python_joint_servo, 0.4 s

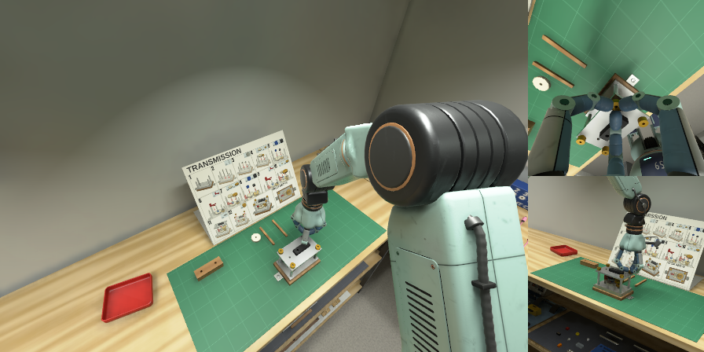R joints -2 29 105 -1 39 145, 471 17 90, 0 0 -100, -79 -61 0, 10, tips 0 -13 132, 12 7 132, -12 6 132. Torso joints 269. Base. Camera 57 201 725, 75 -8 -66, -11 -99 0
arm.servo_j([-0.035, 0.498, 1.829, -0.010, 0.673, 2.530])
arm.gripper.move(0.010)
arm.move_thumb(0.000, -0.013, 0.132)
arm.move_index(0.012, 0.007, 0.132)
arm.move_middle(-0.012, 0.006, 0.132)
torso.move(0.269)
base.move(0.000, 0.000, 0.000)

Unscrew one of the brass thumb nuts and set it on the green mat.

arm.servo_j([-0.036, 0.499, 1.831, -0.013, 0.668, 1.573])
arm.gripper.move(0.000)
arm.move_thumb(0.000, -0.010, 0.130)
arm.move_index(0.007, 0.004, 0.129)
arm.move_middle(-0.007, 0.004, 0.129)
